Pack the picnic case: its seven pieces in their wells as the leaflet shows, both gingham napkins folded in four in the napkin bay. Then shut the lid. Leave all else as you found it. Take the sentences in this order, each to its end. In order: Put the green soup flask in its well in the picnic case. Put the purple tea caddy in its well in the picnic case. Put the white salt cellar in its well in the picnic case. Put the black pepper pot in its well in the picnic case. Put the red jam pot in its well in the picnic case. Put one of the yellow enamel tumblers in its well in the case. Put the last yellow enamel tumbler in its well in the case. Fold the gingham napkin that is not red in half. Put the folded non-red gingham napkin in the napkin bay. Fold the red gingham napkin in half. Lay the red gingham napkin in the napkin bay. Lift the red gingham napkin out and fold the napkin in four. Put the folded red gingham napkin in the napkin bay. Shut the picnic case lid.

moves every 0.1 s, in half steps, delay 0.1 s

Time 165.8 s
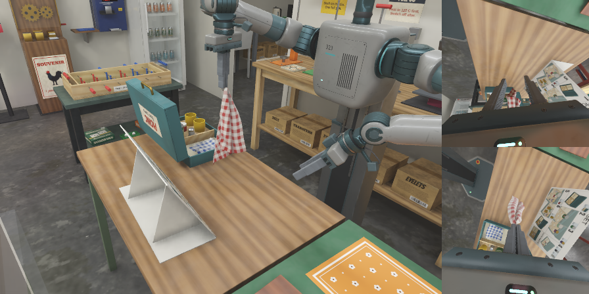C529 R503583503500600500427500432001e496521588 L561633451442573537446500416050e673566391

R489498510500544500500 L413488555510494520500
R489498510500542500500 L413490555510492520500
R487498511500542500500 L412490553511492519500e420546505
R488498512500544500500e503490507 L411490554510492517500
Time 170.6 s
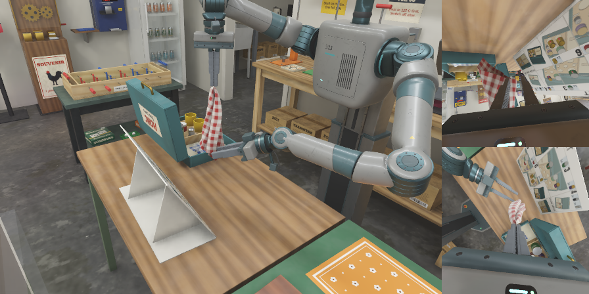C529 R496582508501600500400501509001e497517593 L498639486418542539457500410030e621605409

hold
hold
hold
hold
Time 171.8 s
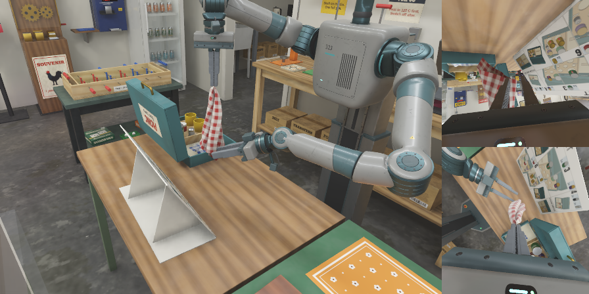C529 R496582508501600500400501509001e497517593 L498639486418542539457500410030e622605409

hold
hold
L503498501500500500470
hold
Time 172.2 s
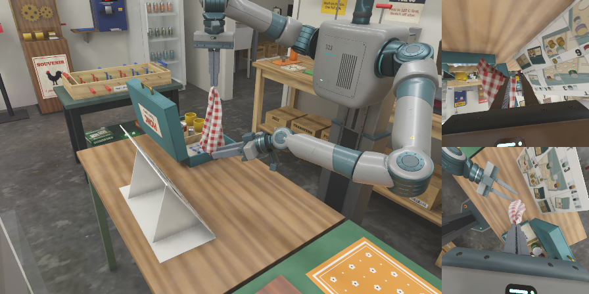C529 R496582508501600500400501509001e497517593 L498639486418542539457500410028e622605409

L503496501
hold
hold
L501496502
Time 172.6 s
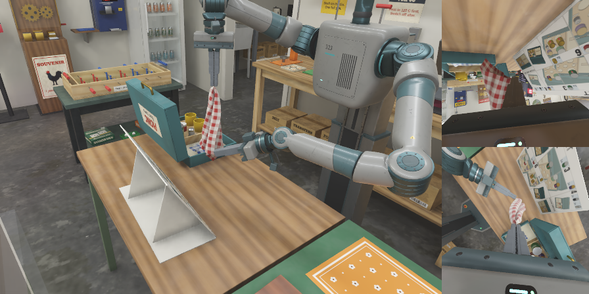C529 R496582508501600500400501509001e497517593 L499638486418542539457500410000e622605408

hold
L501496502
R504502505498498501500 L511492499499502498500
R512510507498494501500 L529486495494506492500
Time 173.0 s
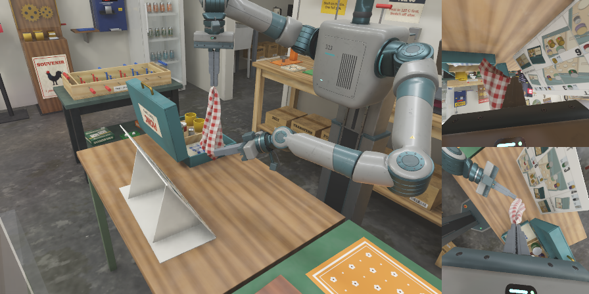C529 R496582508501600500400500509001e497517593 L498638486418542539457500410000e621605408

R521518512496488500500 L551476491488510484500
R530528517496482500500 L570468489483514475500
R536534520493478499500 L583466484481516469500e497358453
R538540524493476499500 L590464484480518467500
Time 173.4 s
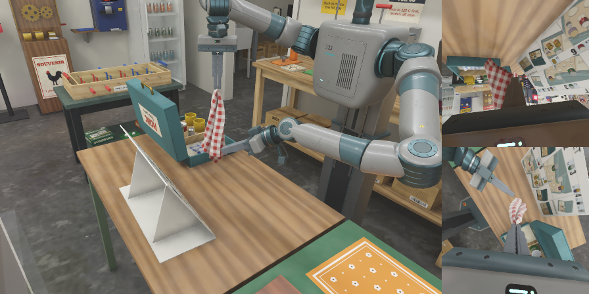C529 R500586510500600498400500500001e497519596 L507634484426553541451498413000e622594403

R540540523491474500500 L592466483479520466500
R540542523493474499500e491524528 L592464483481520465500
R542542522493474499500 L588464484479520466500
R543542519493474499500 L586464485477518467500
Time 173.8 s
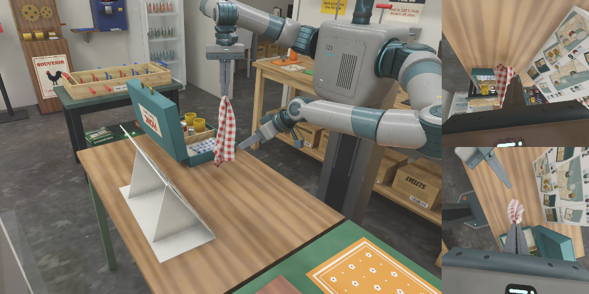C529 R507594514501600493401500485001e495523602 L523628481442571540442499419000e623570397

R543544519492474497500 L583466489474518468500
R541544520492474497500 L579466489472518469500
R541546520494474496500 L578468491472518469500
R541546520494474496500 L575468491472518469500e475422517
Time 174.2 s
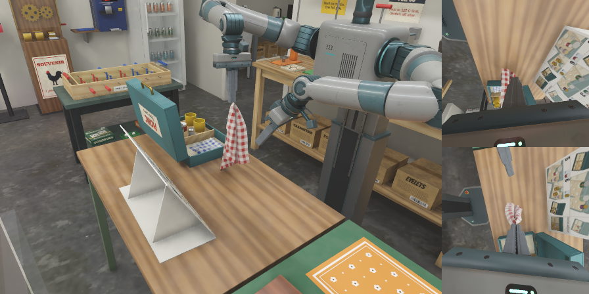C529 R515603517504599489406500467001e493530608 L538622478463587532432498427000e623551396

R543546519494474496500 L575466491472518469500
R540542519494476496500 L574466489473518471500
R534536515495480498500 L568468490474516473500
R528526511495484498500 L556474491478512477500
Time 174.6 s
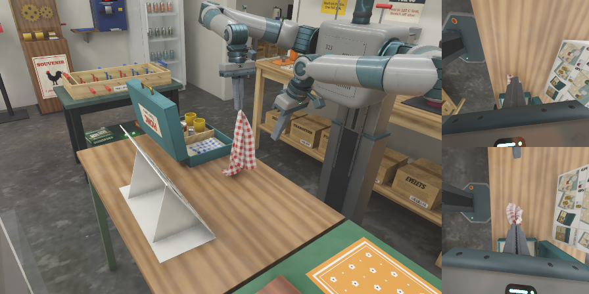C529 R521611520507599486411500454001e492536611 L551616476481596520425499434000e620539399

R520518508497488499500 L539480494485508483500
hold
R505502502 L511494499496502497500
hold
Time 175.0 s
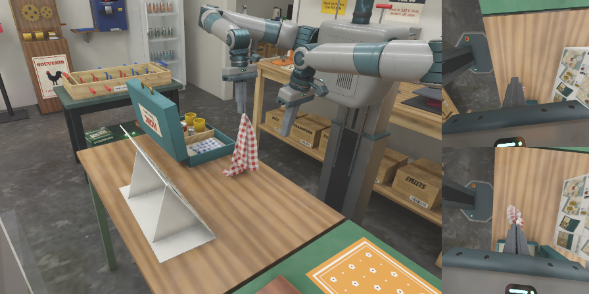C529 R523614521509598485414500449001e492538612 L556614475489598514422500437000e618535401

hold
hold
hold
hold
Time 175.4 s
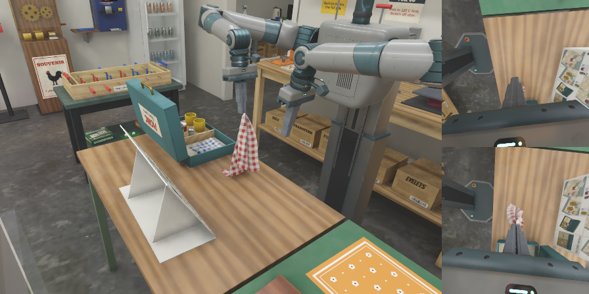C529 R523614521509599485414500449001e492538611 L556614475488598513422500437000e618535401

hold
hold
hold
hold
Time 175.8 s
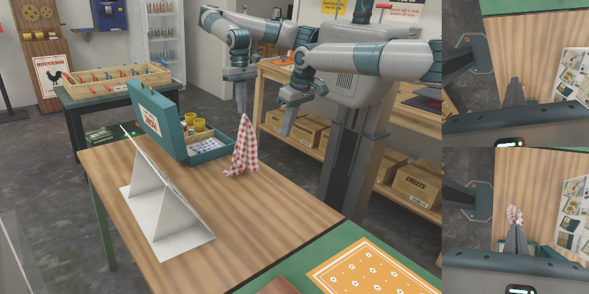C529 R523614521509599485414500449001e492538612 L556614475489598513422500437000e617535401

hold
hold
hold
hold
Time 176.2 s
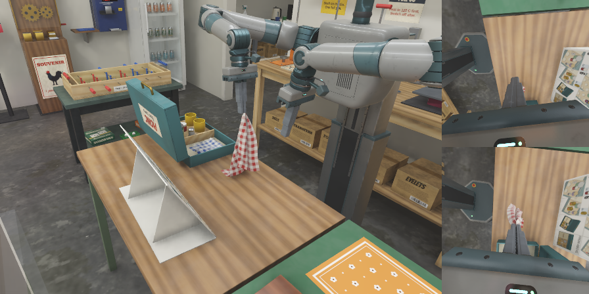C529 R523614521509599485414500449001e492538611 L556614475489598513422500437000e617535401

hold
hold
hold
hold
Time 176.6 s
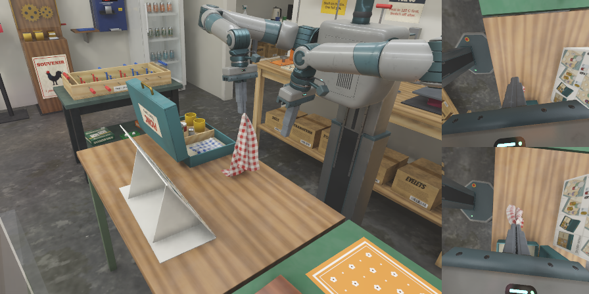C529 R523614521509599485414500449001e492538611 L556614475489598513422500437000e617535401

hold
hold
hold
hold
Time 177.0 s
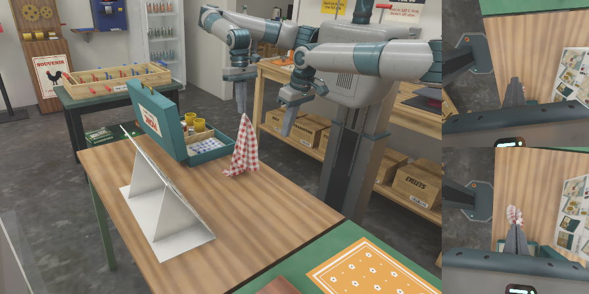C529 R523614521509599485414500449001e492538611 L556614475489598513422500437000e617535401

hold
hold
hold
hold
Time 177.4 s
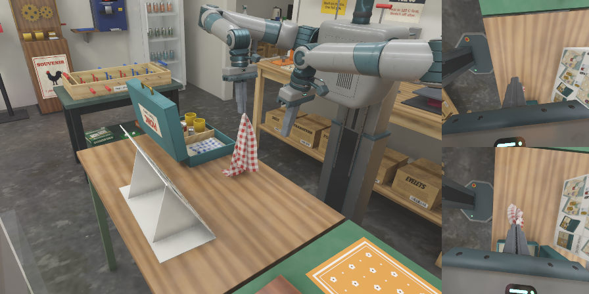C529 R523614521509599485414500449001e492538611 L556614475489598513422500437000e617535401

hold
R496498497500504500500 L494512501504496505540
R490496494500508500500 L486526498511492510540
R483494488500512500500 L475544494518488518540
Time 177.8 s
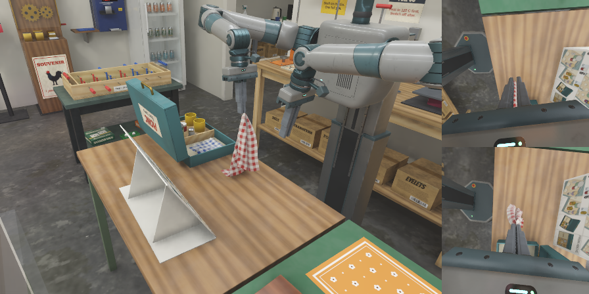C529 R523614521508599485413500451001e492538611 L555616475486598516424499436039e619537400

R478492486501516502500e501490488 L470552492522486523516
R474492483501518502500 L468556493525484524500
R472492483503520501500 L468556493526482525500e552572475
R469492482503520501500 L464556495526482525500
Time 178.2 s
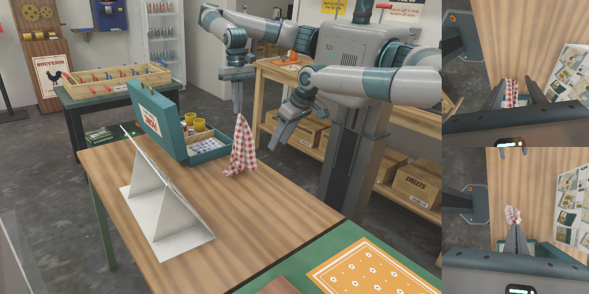C529 R519613518507599485409500459001e492537610 L550624473473593526429499430055e624546396

R469490482503522501500 L460556499524482526500
R469490482501522502500 L455554504524482526500
R469490482501522502500 L452554510522482527500
R469492482501522502500 L449554513521482530500
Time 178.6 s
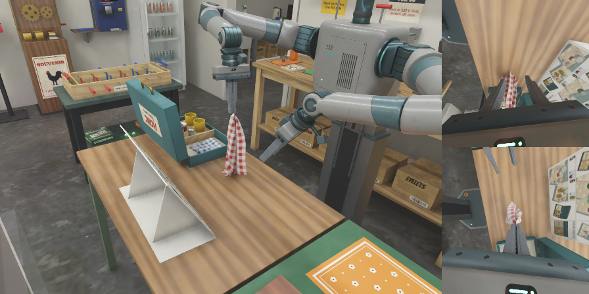C529 R513611515505599486404501471001e492536607 L542634473457583535437500422055e632560393

R469492482501522502500 L446554517519482531500
R469492482501522502500 L443552521520482533500
R470490483503520501500 L441550524520484533500
R473492486503518501500 L439550525519484531500
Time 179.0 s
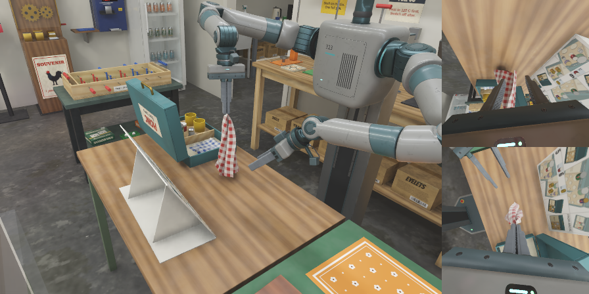C529 R506610511502599486401500486001e492534604 L531645477437567539447500415055e636583395

R477492489503516501500 L441548526517484530500
R482494491501512502500 L451540523515486526500
R488494493501510502500 L464528517512488521500e520606541
Re502494490 L477516509e517570530
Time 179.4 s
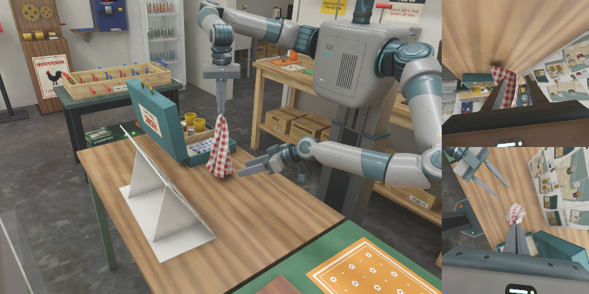C529 R503609509501599488400500494001e492534602 L522653480426554540453500412055e637599401

L491506504e508538516
Le501512506
R501500502
hold
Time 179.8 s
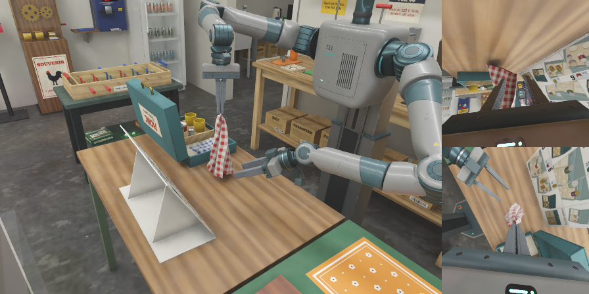C529 R502609508500599488400500495001e492533601 L520654481423551539455501411055e640608404

hold
hold
hold
hold
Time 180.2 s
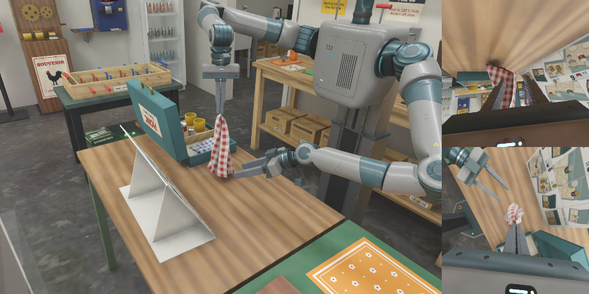C529 R502609508500599488400500495001e492533601 L520654481423551539455501411055e640608404

hold
hold
hold
hold
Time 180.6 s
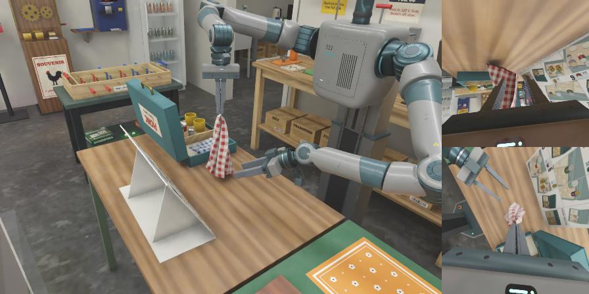C529 R502609508500599488400500495001e492533601 L520654481423551539455501411055e640608404

hold
hold
hold
hold
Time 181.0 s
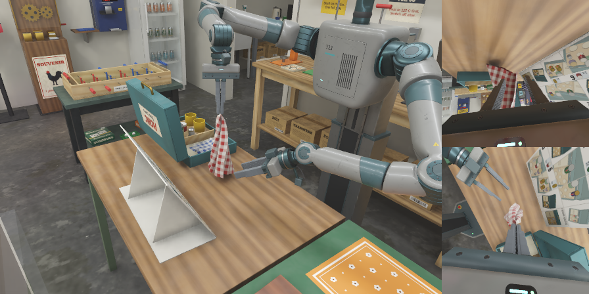C529 R502609508500599488400500495001e492533601 L520654481423551539455501411055e640608404

hold
L481510511e484524517
L460522523499498503500e467544533
L439536536e454564551
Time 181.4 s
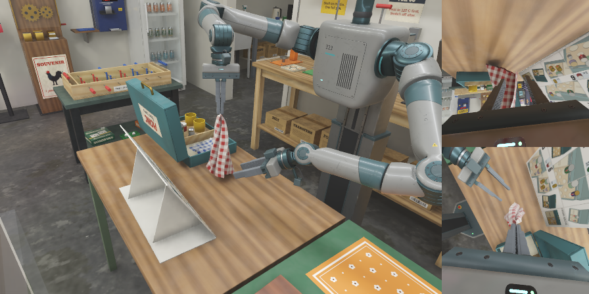C529 R502609508500599488400500495001e492533601 L519655481423551539455501411055e639609405

R501498502 L431540537e447562556
L440536531
L454526524
L468518517
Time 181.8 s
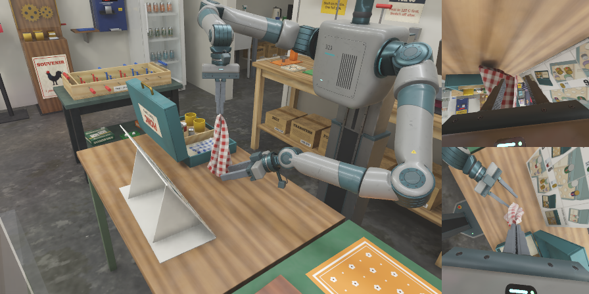C529 R502609509500599488400500495001e492533601 L507662487422550538456500410055e631619414

L478512515
L486508509
hold
hold
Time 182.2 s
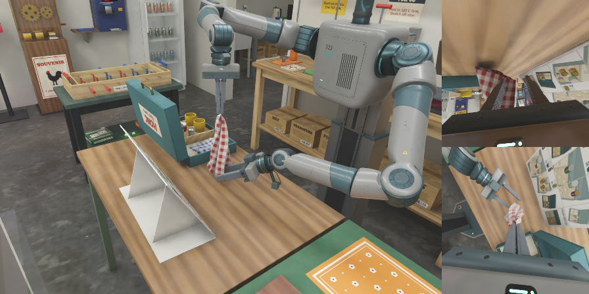C529 R502609509500599488400500495001e492533601 L503664490422550538456500410055e626622417

hold
hold
hold
hold
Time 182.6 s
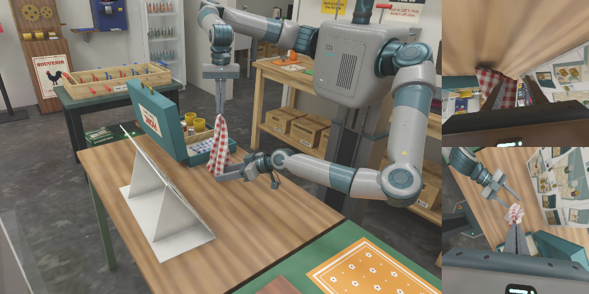C529 R502609509500599488400500495001e492533601 L503665490422550538456500410055e626622418

hold
hold
hold
hold
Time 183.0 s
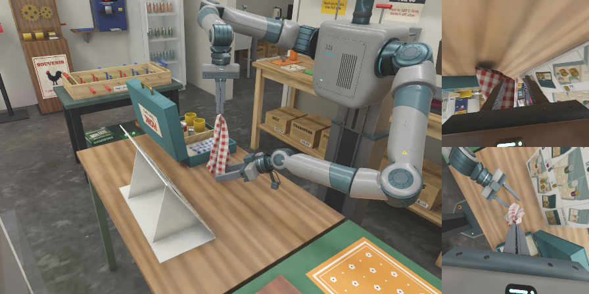C529 R502609509500599488400500495001e492533601 L503665490422550538456500410055e626622418

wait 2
L503498501500500500460
L503498501500500500460
L503496501500500500460
L501496502500500500477
hold
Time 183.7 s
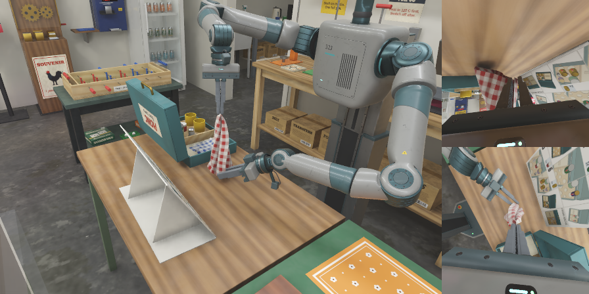C529 R502609509500599488400500495001e492533601 L503664490422550538456500410002e626622417

hold
hold
hold
hold
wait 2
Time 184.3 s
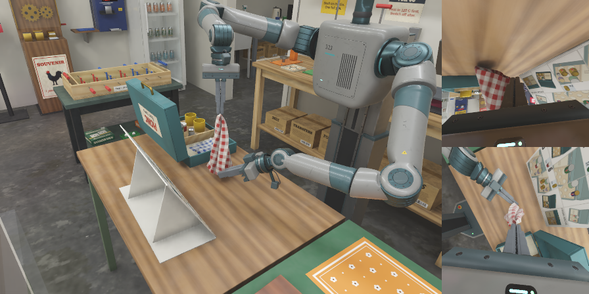C529 R502609509500599488400500495001e492533601 L503664490422550538456500410002e626622418

L503496501
R505498502 L510490497497500499500
R509498505499496498500 L524476491495504494500
R516498510499492498500 L544458481491510486500
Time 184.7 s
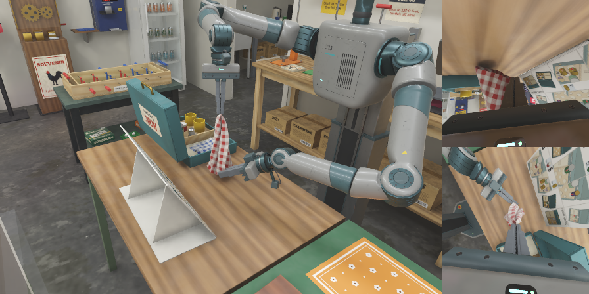C529 R502609509500599488400500495001e492533601 L503664489422551538456499410002e626622417

R522498514497486499500 L563440474488514479500
R528500517498482501500 L576430468485516474500e490366427
R531500518498480501500 L581424466482518471500e491356431
R535500521499480498500 L584422467481520469500
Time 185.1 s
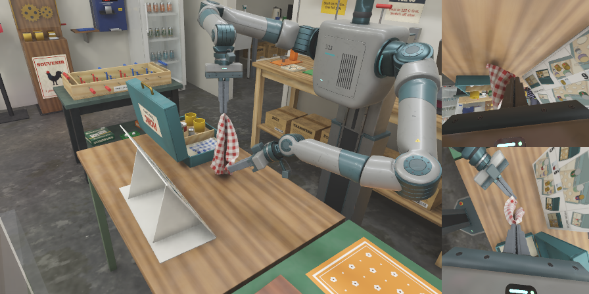C529 R506609511502599487401500486001e492534603 L514653484432562539449498414002e627607408

R535502521499480498500 L585424468483520468500
R535504521499478498500 L585424473480520467500
R535504521499478498500 L581426479478520468500
R535506521497478499500 L578428483476520469500
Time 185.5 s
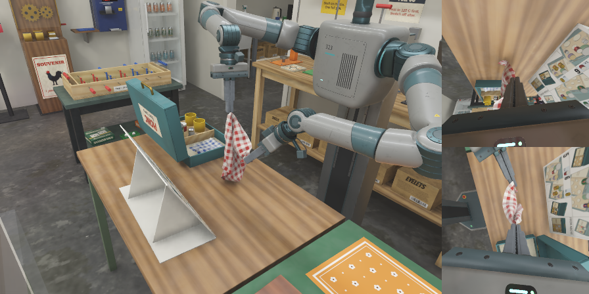C529 R512610515504599486404500472001e492535607 L530639478451579537439499421002e626580397

R536506520497478499500 L574430489475518472500
R536508520497478499500 L572432492474518473500e472404498
R535508521497478499500 L571432495474518473500e465406506
R534508519497480499500e500506513 L571434495473518471500
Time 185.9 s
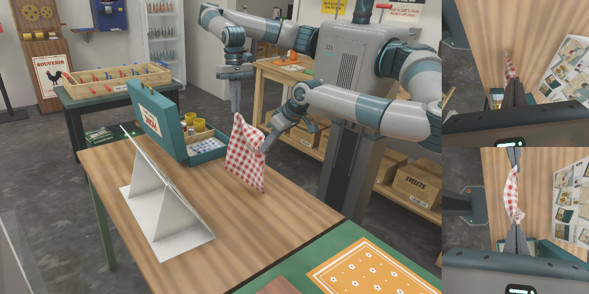C529 R518612518507599486409500459001e492537609 L542627476468591528430498428002e623563396

R528508517496482497500e501506511 L571434495474518473500
R527506514499486498500 L564438496476516474500
R520506510499488498500 L554448496481512478500
R515504508 L539462497486510485500
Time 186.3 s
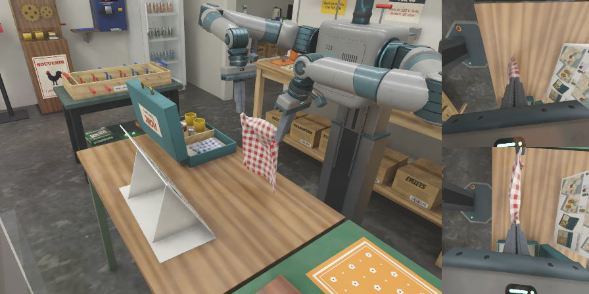C529 R523613521509598485413500451001e492537611 L554616475484597517424499435002e618550398

L521478499491506491500
R504500503500498500500
R503498501
hold
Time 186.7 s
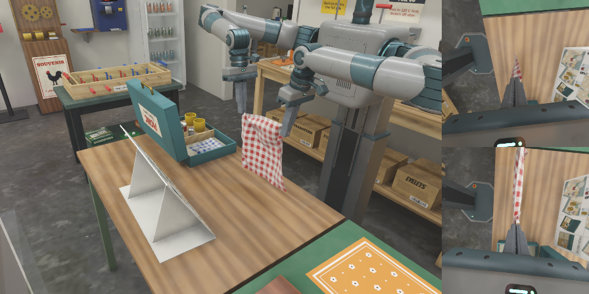C529 R524614521510598485414501449001e492538612 L556614475489598513422500437002e616547399

hold
hold
hold
hold
